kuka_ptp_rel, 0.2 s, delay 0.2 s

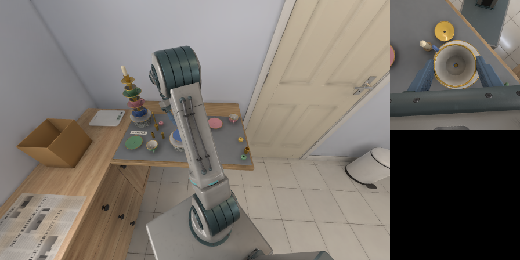R joints 4 31 -4 92 -11 84 -24, 493 -100 1049, -47 -16 -87, -33 94 1, 65. Torso joints 542. Base. Head -31 48. Camera -8 109 1552, 58 -35 -74, -52 -86 0

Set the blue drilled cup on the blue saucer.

PTP_REL {A1 -0.03, A2 0.84, A3 0.04, A4 0.87, A5 0.04, A6 -1.64, A7 0.37}
GRIP(56.9)
